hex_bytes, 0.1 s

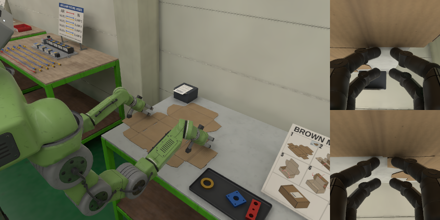R 207 785 939, 49 68 54, -74 0 67, 16, tips 18 -15 147, 18 17 147, -18 14 146, -18 -14 147. L -101 788 1218, 48 69 54, -74 0 67, 12, tips 18 14 147, 18 -14 146, -18 -14 146, -18 14 146. Base. Camera 1614, 0 54 84, 100 0 0

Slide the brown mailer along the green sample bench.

86880979B7F784C80BD9980080080080080080080080080080080080086D8007997FE847802E38800800800800800800800800800800800800800800800
